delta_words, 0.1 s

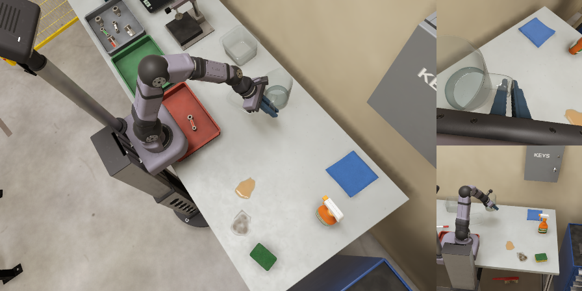R 58 1111 534, 54 82 -17, -28 -2 -96, 10. Camera 1292, -15 93 34, 99 16 0

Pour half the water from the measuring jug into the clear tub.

R left 10 up 16 away 51 tipnear 4 ccw 10 tipleft 1 close 10
